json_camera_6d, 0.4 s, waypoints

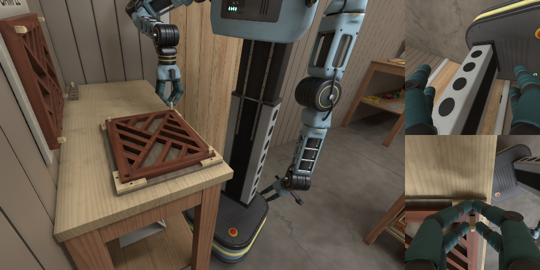R -125 -129 749, -3 88 48, 87 -21 44, 0, tips 19 -7 130, 19 7 130, -19 11 131, -19 -11 131. L 336 242 904, 1 37 93, -83 52 -20, 112, tips 19 66 131, 19 -66 131, -19 -66 131, -19 66 131. Base. Camera 1220, 6 -85 -52
{"right": {"position": [-0.125, -0.129, 0.749], "rotation": [-0.484, -0.435, 0.759, 0.874, -0.208, 0.439], "gripper": 0.000, "thumb": [0.019, -0.007, 0.130], "index": [0.019, 0.007, 0.130], "middle": [-0.019, 0.011, 0.131], "ring": [-0.019, -0.011, 0.131]}, "left": {"position": [0.336, 0.242, 0.904], "rotation": [0.560, 0.768, -0.312, -0.829, 0.522, -0.202], "gripper": 0.112, "thumb": [0.019, 0.066, 0.131], "index": [0.019, -0.066, 0.131], "middle": [-0.019, -0.066, 0.131], "ring": [-0.019, 0.066, 0.131]}, "base": [0.000, 0.000, 0.000]}

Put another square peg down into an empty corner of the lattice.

{"right": {"position": [-0.126, -0.118, 0.756], "rotation": [-0.484, -0.434, 0.760, 0.874, -0.207, 0.439], "gripper": 0.000, "thumb": [0.019, -0.004, 0.129], "index": [0.019, 0.004, 0.129], "middle": [-0.019, 0.006, 0.129], "ring": [-0.019, -0.006, 0.129]}, "left": {"position": [0.336, 0.242, 0.904], "rotation": [0.560, 0.768, -0.312, -0.829, 0.522, -0.202], "gripper": 0.112, "thumb": [0.019, 0.066, 0.131], "index": [0.019, -0.066, 0.131], "middle": [-0.019, -0.066, 0.131], "ring": [-0.019, 0.066, 0.131]}, "base": [0.000, 0.000, 0.000]}
